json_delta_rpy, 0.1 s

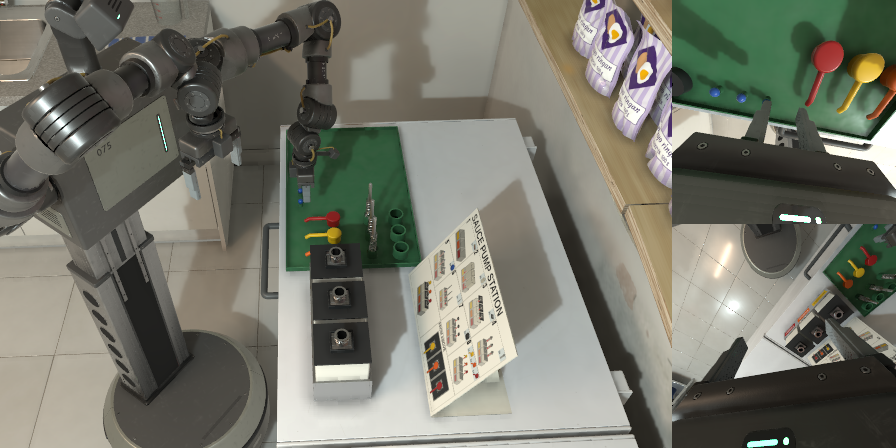R 313 48 543, 0 0 -100, 0 100 0, 110. L 201 471 87, 0 0 -100, 62 -78 0, 36. Base. Camera 1050 -587 1434, -39 55 -74, 82 58 0

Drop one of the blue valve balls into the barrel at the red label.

{"left": {"position": {"x": -9.0, "y": 3.0, "z": -4.2}}}
